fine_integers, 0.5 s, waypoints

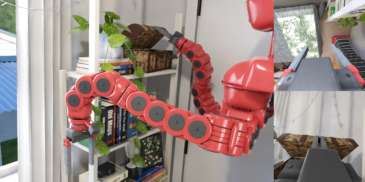R 669 -72 1711, 87 14 46, 16 -99 0, 8. L 490 560 1234, 0 0 -100, 0 -100 0, 80. Camera -123 1009 1657, 63 -74 -21, -75 -66 4
66864,-7157,171116,-15548,-1259,-25668,787,48977,56030,123412,31390,17,-41,8000

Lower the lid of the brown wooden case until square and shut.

62603,-7975,163108,-12542,-1039,-27175,0,48971,56044,123408,31405,21,-13,8000
